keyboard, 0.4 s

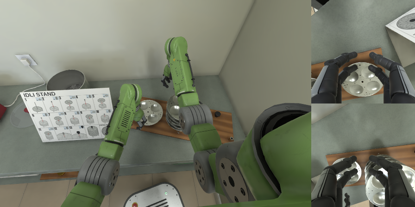R 92 616 556, 3 100 8, 95 0 -32, 28, tips 18 -22 146, 18 22 146, -18 22 146, -18 -22 147. L -107 721 366, -2 100 -3, -88 0 48, 27, tips 18 22 147, 18 -22 147, -18 -22 146, -18 21 147. Base. Camera 804, 0 82 57, 100 0 0

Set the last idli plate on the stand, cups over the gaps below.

R> a53 f69 w22 k2 e7 j1
